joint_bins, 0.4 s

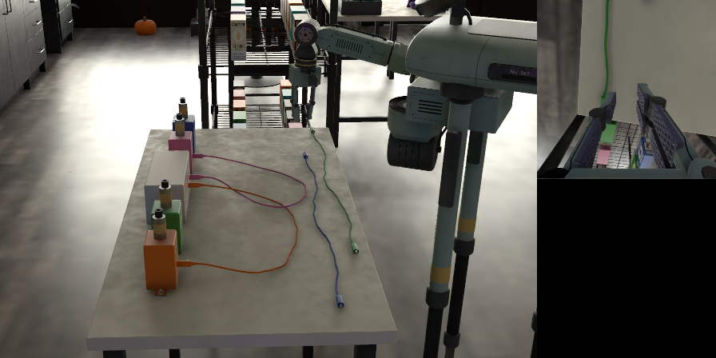R joints 85 103 -76 96 104 -100 63, 647 -294 80, 4 0 -100, 75 66 3, 30. Torso joints 581. Base. Camera -204 1655 793, 41 -82 -40, -90 -44 0

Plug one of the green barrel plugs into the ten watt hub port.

135 128 124 117 124 123 141 63 128 128 128 128
